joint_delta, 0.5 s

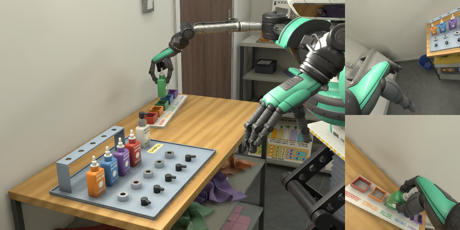R joints 71 98 -64 92 79 -54 25, 470 -600 139, -1 0 -100, 91 -42 -1, 26, tips 15 26 124, 24 66 125, 6 67 125, -10 42 56, -22 42 51. L joints 1 70 48 133 81 -101 28, 370 363 275, 0 0 -100, -100 0 0, 96, tips 15 12 123, 21 -106 124, 4 -106 125, -13 -107 122, -28 -104 102. Torso joints 228. Base. Camera 694 1148 636, -14 -93 -34, -99 16 -3

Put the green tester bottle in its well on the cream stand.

R486491485458516537465485t504532488i497482494m499484493r500500500l500500500
